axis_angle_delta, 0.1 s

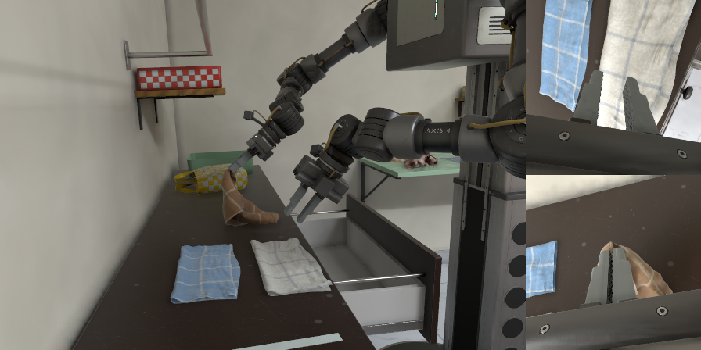R 602 -132 971, 77 0 -63, 1 -100 0, 2. L 482 142 910, 56 -17 -81, -82 -1 -57, 24. Base. Camera 641 912 1162, -11 -97 -20, -99 12 -4

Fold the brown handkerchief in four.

right position: 1.8 0.0 -1.7; rotation: 0.00 -1.00 -0.01 0.4; gripper: 0.3
left position: 0.0 0.0 0.0
base: 0.0 0.0 0.0
